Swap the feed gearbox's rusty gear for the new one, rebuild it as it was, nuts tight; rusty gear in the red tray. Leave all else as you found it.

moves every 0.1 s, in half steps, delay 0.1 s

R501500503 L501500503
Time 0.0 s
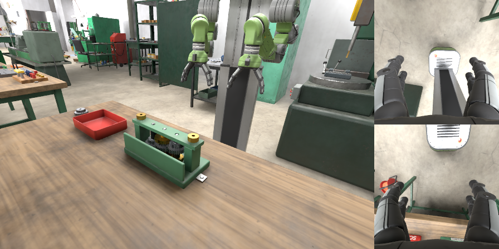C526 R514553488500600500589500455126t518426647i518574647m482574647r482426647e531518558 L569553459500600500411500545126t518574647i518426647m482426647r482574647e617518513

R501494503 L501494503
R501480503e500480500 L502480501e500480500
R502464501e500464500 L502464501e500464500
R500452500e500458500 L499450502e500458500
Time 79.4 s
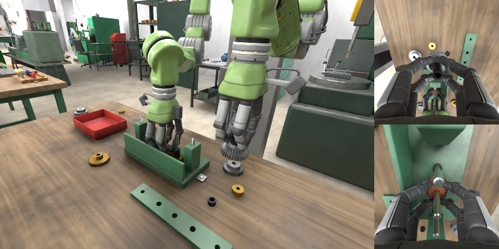C526 R486573362500600500558500581016t519485646i518517646m482508644r482495643e504514437 L525547330500600500438500422009t520512646i518486646m482495643r482507644e572501390

R499454502t499525487i500465481m500478488r500521488
R501442503i500465480
R501438503m501479488
R499436502i501466481m501480488r501520488
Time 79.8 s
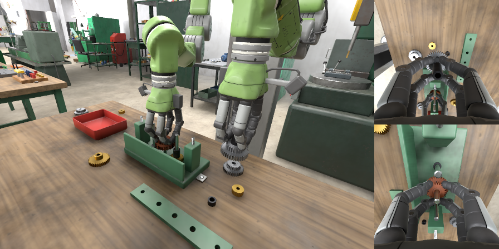C526 R486563362500600500558500581015t520486646i518517646m482507644r482495643e504511437 L525547330500600500438500422009t520512646i518486646m482495643r482507644e572501390

R499430502 Lt499492496m500506497r500492496
R499432504
R495436507
R477448521
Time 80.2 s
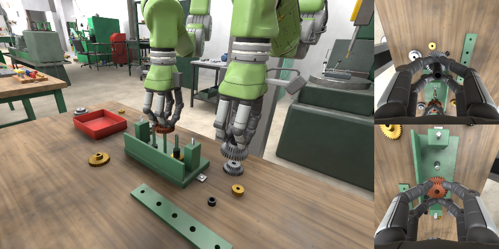C526 R485549362500600499558501581015t520486646i518517646m482507644r482495643e504505436 L525547330500600500438500422009t520512646i518486646m482495643r482507644e572501390

R449472542t498524487i501466481m501480489r501520489 Lt499490495i500516492m500507496r500490495
R426490557503502499500
R415496564i501465480m501480489r501519489
R411498568i501465480m501480489r501519489 Lt499489495i500518491m500509495r500489494
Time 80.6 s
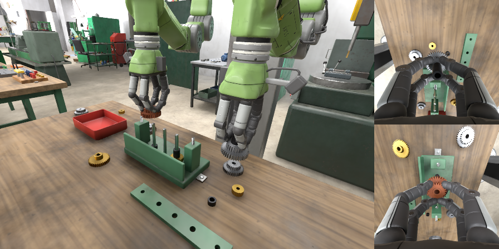C526 R471546373501600500559500581015t520486646i518517646m482507644r482495643e499503442 L525547330500600500438500422009t520511645i518486646m482495643r482507644e572501390

R411500568499502502500i501465480m501480489r501519490 Li500519491m500510495r500488494
R412500567i501465480m501481489r501519490 Lt499488495m500511495
R411500568502502501500i501465480m502481489r502519490
R414504567i502465480m502481489r502519490
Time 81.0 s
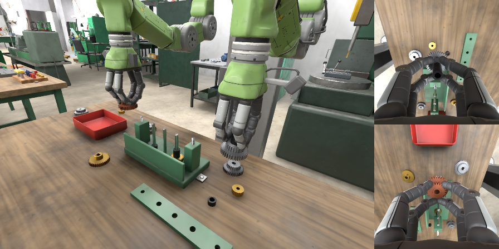C526 R451546387501600499560500580014t520486646i518517646m482507644r482495643e494503449 L525547330500600500438500422009t520511646i518486646m482495643r482507644e572501390

R414510565i502465480m502481490r502519490 Li500518491m500510495
R415520564501502503500i502465480m502481490r502519490 Lt499490495i500517492m500508496r500490495
R419530561i502465480m502481490r502519490 Li500516493r500491496
R433542551i502465480m502481489r502518490 Lt499491496i500515493m500507497
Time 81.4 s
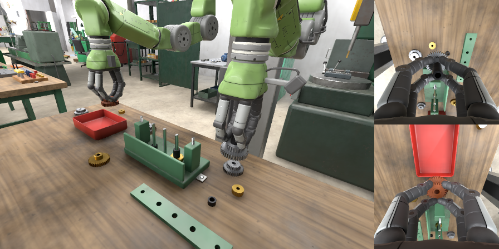C526 R432551401501600500561500579014t520486646i518517646m482507644r482495643e488504452 L525547330500600500438500422009t520511646i518486646m482495643r482507644e572501390

R453554538500502500500i502465480m502481489r502518490 Lm500506497r500492496
R474550522i502465479m502481489r502518490
R492532510499502502500i502465479m502481489r502518490 Lt499492496
R500514504t497524486i502465479m502481489r502518490
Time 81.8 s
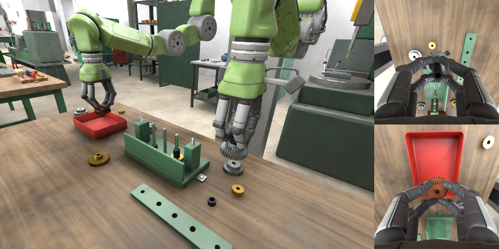C526 R424562407501600500562499578014t520486646i518517646m482507644r482495643e485508454 L525547330500600500438500422009t520511646i518486646m482495643r482507644e572501390

R504502501i502465479m502481489r502518490
Ri502465479m502481489r502518490
Ri502465479m502481489r502518490 Lt499491496i500516493m500507497r500491496
Ri502465480m503481490r503517491
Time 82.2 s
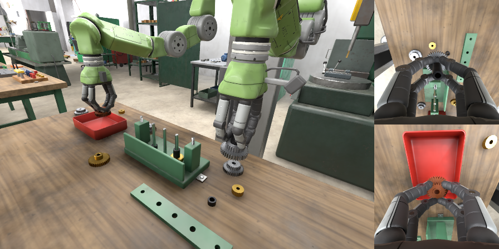C526 R425562407501600500562500578015t519486646i518517646m482507644r482495643e485509454 L525547330500600500438500422009t520511646i518486646m482495643r482507644e572501390

R502510501i502465480m503481490r503517491
R499532502t498525486i502465479m503481490r503517491
R501548503i502465479m503481490r503517491
R501554503i502465479m503481490r503517491
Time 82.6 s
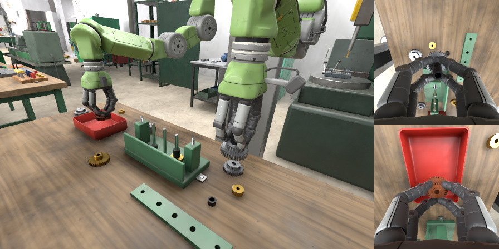C526 R424569407501600500562499578015t519486646i518517646m482507644r482495643e485511454 L525547330500600500438500422009t520511646i518486646m482495643r482507644e572501390

R501546503i503465479m503481490r503517491
R501528503499500502500i503465479m503481490r503517491
R502512501i503465479m503481490r503517491
R504502501i503465479m503481490r503517491
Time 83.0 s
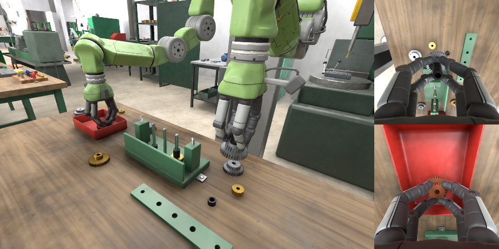C526 R424577407500600500562500578015t519486646i518517646m482507644r482495643e486514454 L525547330500600500438500422009t520511646i518486646m482495643r482507644e572501390

Ri503465479m503481490r503517491
Ri503465479m503481490r503517491
Ri503465479m503481490r503517491
R502492501i503464479m503481490r503517491
Ri503464479m503482490r503517492
